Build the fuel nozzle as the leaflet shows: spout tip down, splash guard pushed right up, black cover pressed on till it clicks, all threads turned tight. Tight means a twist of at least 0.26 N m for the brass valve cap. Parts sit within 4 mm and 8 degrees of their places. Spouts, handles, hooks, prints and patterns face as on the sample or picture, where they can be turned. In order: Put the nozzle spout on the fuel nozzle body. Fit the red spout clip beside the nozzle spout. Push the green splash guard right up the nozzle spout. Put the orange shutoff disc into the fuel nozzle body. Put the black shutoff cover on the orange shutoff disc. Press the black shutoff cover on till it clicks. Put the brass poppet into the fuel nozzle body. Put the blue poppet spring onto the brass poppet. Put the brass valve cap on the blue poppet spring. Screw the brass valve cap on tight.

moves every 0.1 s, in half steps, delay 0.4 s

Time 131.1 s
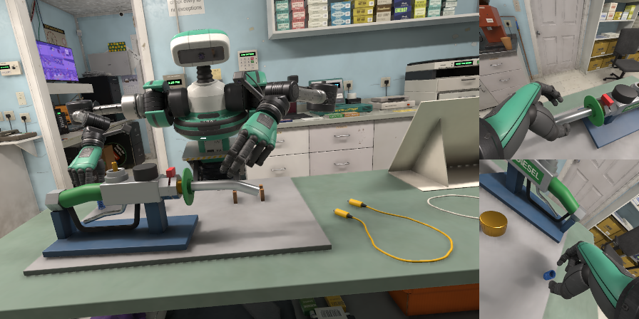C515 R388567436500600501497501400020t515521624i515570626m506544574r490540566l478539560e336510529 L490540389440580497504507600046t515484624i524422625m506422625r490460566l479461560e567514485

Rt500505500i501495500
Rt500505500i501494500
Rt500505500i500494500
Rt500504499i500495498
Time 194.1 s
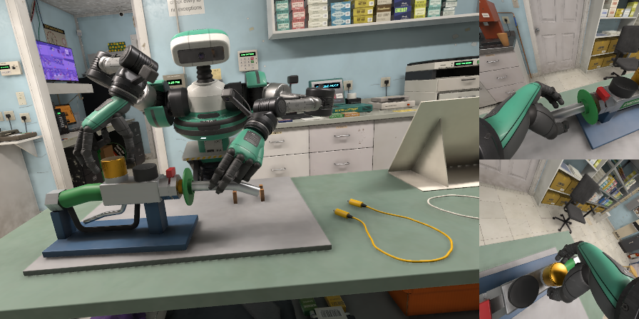C515 R428531389501600503421503439066t514505624i524586626m506587626r490542560l478540554e397478473 L483549390440580496503507600044t515483624i524424625m506423625r490458560l478460554e564517484

R460434539r500500502e454462534 L556434532r500500502
R450440549l500501501e442462541 L558434547
R450446549r500500501 L556436557500502500500r500499501
R461460538 L546452550
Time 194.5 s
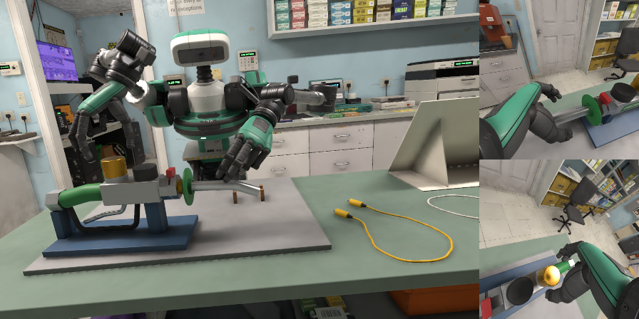C515 R427520390501600503421503438070t515504624i524589626m506589626r490541564l479538558e396474475 L490539390440580496503507600069t515495624i524411625m506411625r490461564l478461559e568514487

R474474525 L532470536
R487488510 L515486516
R494496503
hold
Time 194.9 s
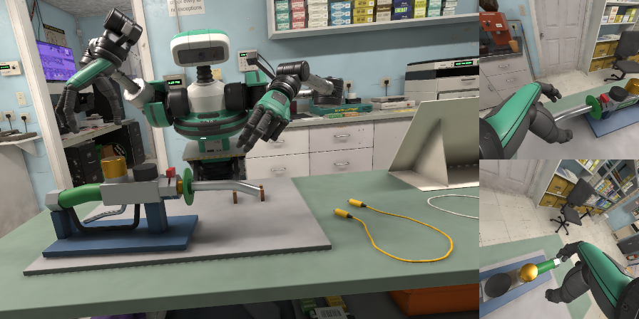C515 R418508399501600503421502438070t515504624i524589626m506589626r490541566l479539559e385468483 L502526400440580496503507600070t515496624i524411625m506411625r490460566l478461560e577510496

hold
hold
hold
hold
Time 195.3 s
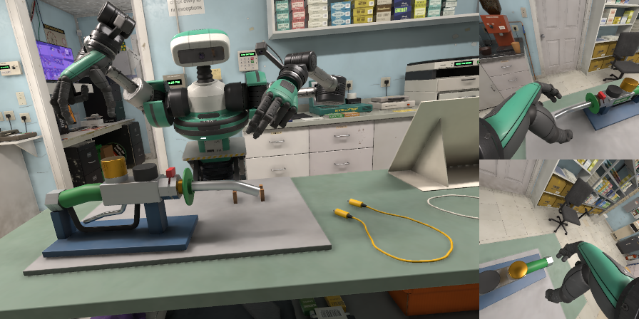C515 R415506401501600503421503438070t515504624i524589626m506589626r490541566l479539559e383467484 L505524403440580497504507600070t515496624i524411625m506411625r490460566l478461560e579510498

hold
hold
hold
hold
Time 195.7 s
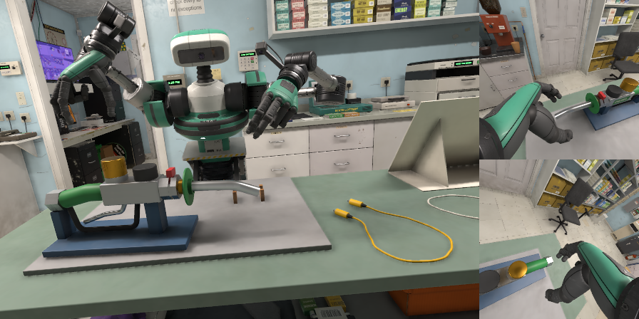C515 R415506401501600503421503438070t515504624i524589626m506589626r490541566l479539559e383467484 L505524403440580497504507600070t515496624i524411625m506411625r490460566l478461560e579510498

L500498500
hold
hold
hold
